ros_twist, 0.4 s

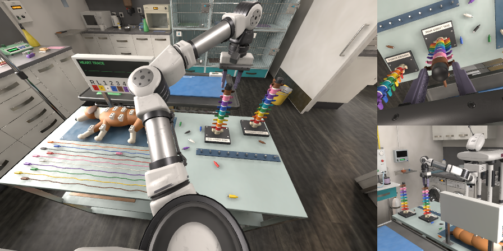R 763 -116 335, -1 0 -100, 5 100 0, 42. Base. Camera 250 8 606, 69 7 -72, 10 -100 0

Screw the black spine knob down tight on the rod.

twist: {linear: {x: -0.032, y: 0.007, z: 0.081}, angular: {x: 0.00, y: 0.00, z: 0.00}}
gripper: {position: 0.070}
cmd_vel: {linear: {x: 0.000, y: 0.000}, angular: {z: 0.000}}
